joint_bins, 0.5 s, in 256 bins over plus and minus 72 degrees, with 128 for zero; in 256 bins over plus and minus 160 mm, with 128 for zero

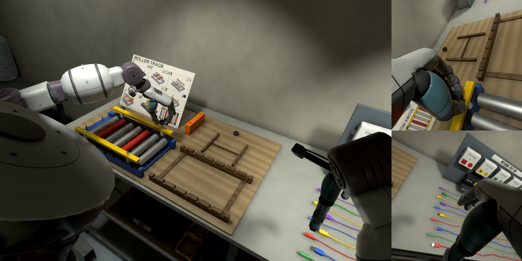R joints 105 59 -45 126 -111 102 -126, 635 -256 320, 0 0 -100, 100 0 0, 119, tips 21 -14 152, 30 130 154, 6 130 155. L joints 92 78 -56 100 96 -62 -16, 708 475 146, 0 0 -100, -83 56 0, 18, tips 22 -38 153, 30 -77 154, 6 -76 154. Torso joints 412. Base. Camera 128 -288 795, 59 55 -59, 72 -70 6

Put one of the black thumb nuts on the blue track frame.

128 128 128 128 128 128 128 255 128 128 128 128 128 128 128 128 128 126 128 128 128 128 131 127 7 128 128 128 128 128 128 128 128 128 128 128 128 128
